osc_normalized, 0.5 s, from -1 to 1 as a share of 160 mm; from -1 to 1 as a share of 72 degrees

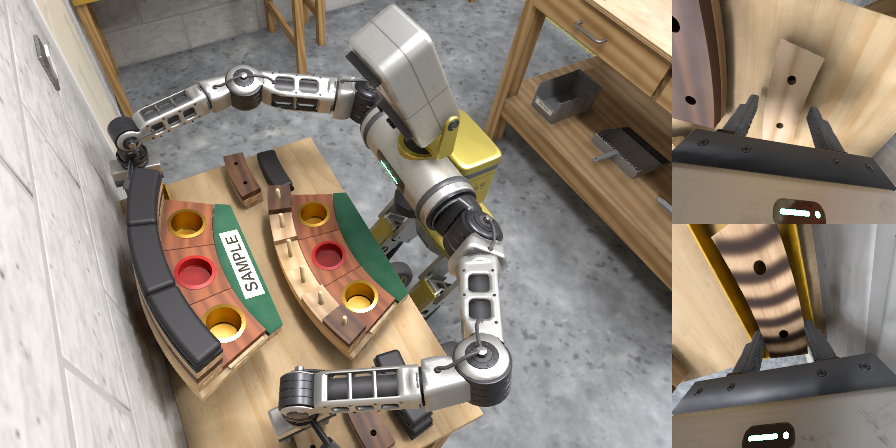R 623 -324 61, 9 0 -100, 99 -7 9, 54. L 478 360 38, 0 0 -100, 100 -1 0, 69. Base. Camera 527 607 1052, -25 -53 -81, -90 43 0

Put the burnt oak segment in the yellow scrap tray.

[-0.005, -0.005, -0.212, 0.000, 0.000, 0.000, 0.20, 0.001, -0.008, -0.121, 0.000, 0.000, 0.000, -0.25, 0.000, 0.000, 0.000]
